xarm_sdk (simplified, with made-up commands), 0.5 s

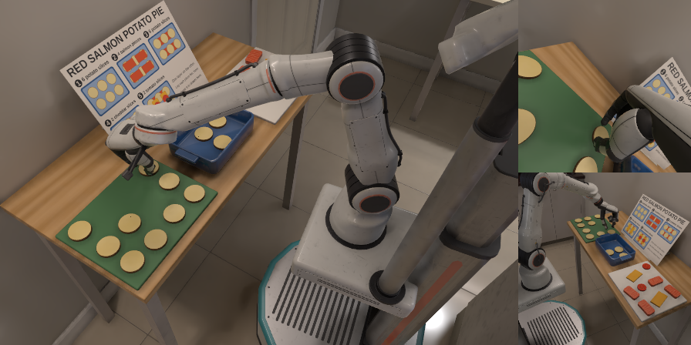R 653 139 54, -2 -21 -98, 99 -12 1, 16, tips 21 40 176, 22 92 178, 9 62 105, -14 57 94, -31 56 84. Base. Camera 97 678 909, 23 -59 -77, -92 -39 3
arm.set_servo_cartesian([652.7, 139.2, 54.2, 179.4, 12.2, 83.1])
arm.set_gripper_position(98)
arm.move_thumb(21.0, 40.1, 176.3)
arm.move_index(21.8, 92.5, 178.0)
arm.move_middle(9.3, 61.6, 105.4)
arm.move_ring(-13.9, 57.3, 94.0)
arm.move_little(-30.6, 55.6, 84.3)
base.move(0.0, 0.0, 0.0)

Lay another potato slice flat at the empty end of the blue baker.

arm.set_servo_cartesian([655.8, 135.4, 35.2, 179.5, 12.3, 82.4])
arm.move_thumb(20.8, 40.0, 176.2)
arm.move_index(20.9, 92.8, 177.7)
arm.move_middle(9.2, 61.7, 105.7)
arm.move_ring(-13.9, 57.4, 94.2)
arm.move_little(-30.5, 55.8, 84.0)
base.move(-0.1, 0.2, 0.0)
